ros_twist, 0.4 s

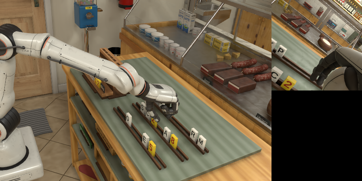R 648 -257 117, 23 0 -97, 97 2 23, 24, tips 21 44 176, 34 89 178, 9 89 178, -14 57 94, -30 56 84. Base. Camera 86 -1033 784, 42 75 -51, 89 -45 6

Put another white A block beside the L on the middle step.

twist: {linear: {x: 0.014, y: -0.090, z: -0.036}, angular: {x: 0.00, y: 0.00, z: 0.00}}
gripper: {position: 0.024}
thumb: {thumb_x: 0.000, thumb_y: 0.000, thumb_z: 0.000}
index: {index_x: 0.000, index_y: 0.000, index_z: 0.000}
middle: {middle_x: 0.000, middle_y: 0.000, middle_z: 0.000}
ring: {ring_x: 0.000, ring_y: 0.000, ring_z: 0.000}
little: {little_x: 0.000, little_y: 0.000, little_z: 0.000}
cmd_vel: {linear: {x: 0.000, y: 0.000}, angular: {z: 0.000}}
